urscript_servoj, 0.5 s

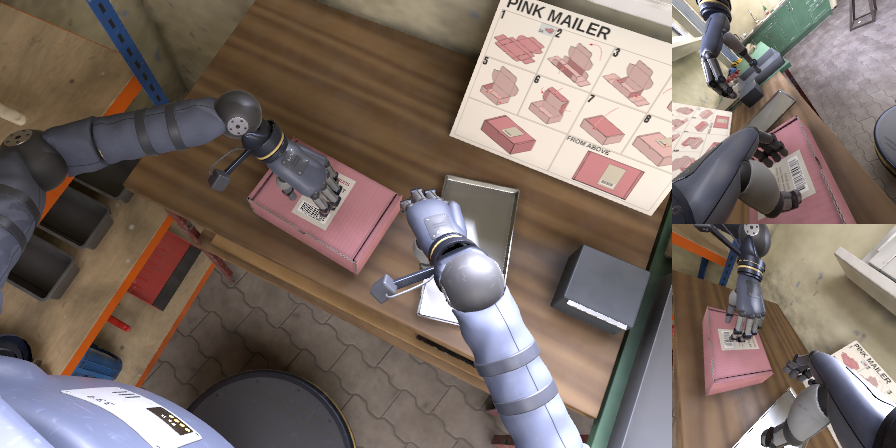R joints 42 54 -44 119 59 -61 13, 513 -168 196, 11 9 -99, 76 63 14, 83, tips 15 -2 124, 21 96 125, 4 96 125, -12 96 122, -27 93 108. L joints 62 32 -73 88 91 -62 -43, 521 43 115, 0 0 -100, -1 100 0, 50, tips 15 -16 125, 21 -81 126, 3 -81 127, -12 -78 122, -28 -81 110. Torso joints 767. Base. Camera 219 -228 981, 31 22 -93, 46 -89 -6
servoj([0.7253, 0.9496, -0.7759, 2.0804, 1.0279, -1.0595, 0.2232]) # right
rq_move(34) # right
set_thumb([0.015, -0.002, 0.124]) # right
set_index([0.021, 0.096, 0.125]) # right
set_middle([0.004, 0.096, 0.125]) # right
set_ring([-0.012, 0.096, 0.122]) # right
set_little([-0.027, 0.093, 0.108]) # right
servoj([1.0777, 0.5553, -1.2665, 1.5351, 1.5811, -1.0796, -0.7547]) # left
rq_move(121) # left
set_thumb([0.015, -0.016, 0.125]) # left
set_index([0.021, -0.081, 0.126]) # left
set_middle([0.003, -0.081, 0.127]) # left
set_ring([-0.012, -0.078, 0.122]) # left
set_little([-0.028, -0.081, 0.110]) # left
set_torso([0.767])
set_base([0.000, 0.000, 0.0000])

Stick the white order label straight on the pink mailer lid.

servoj([0.7218, 0.9512, -0.7762, 2.0809, 1.0265, -1.0561, 0.2226]) # right
rq_move(35) # right
set_middle([0.004, 0.096, 0.126]) # right
set_little([-0.028, 0.097, 0.106]) # right
servoj([1.0584, 0.7519, -1.1150, 1.5316, 1.6770, -1.0384, -0.7376]) # left
rq_move(32) # left
set_thumb([0.015, 0.003, 0.124]) # left
set_index([0.021, -0.096, 0.125]) # left
set_middle([0.004, -0.096, 0.126]) # left
set_ring([-0.012, -0.097, 0.122]) # left
set_little([-0.027, -0.097, 0.106]) # left
set_base([0.000, 0.000, 0.0001])
